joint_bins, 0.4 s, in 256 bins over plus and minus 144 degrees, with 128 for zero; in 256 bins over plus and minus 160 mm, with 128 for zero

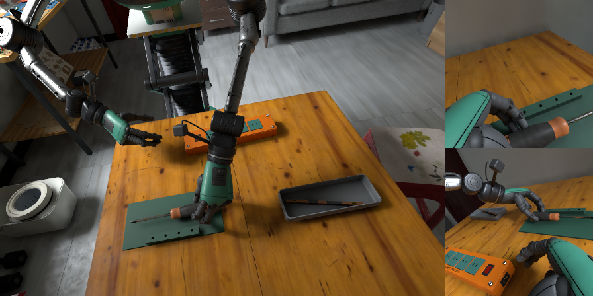R joints 34 55 -56 101 111 -24 2, 449 -65 766, -24 80 -55, 96 28 -1, 84, tips 15 -3 124, 24 96 125, 6 96 125, -10 40 66, -21 39 60. L joints 79 12 -104 36 106 -19 24, 706 47 714, 0 -46 -89, -100 1 -1, 29, tips 19 -24 125, 24 -67 124, 7 -70 126, -10 -42 59, -22 -40 54. Torso joints 218. Base. Camera 969 127 1237, -64 1 -77, 13 99 -10

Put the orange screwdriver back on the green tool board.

128 128 128 128 128 128 128 224 128 128 128 128 128 128 128 128 128 128 128 128 128 128 128 128 128 128 128 128 128 129 131 127 137 128 128 116 129 128 121 127 128 129 130 127 128 131 128 128 128 128
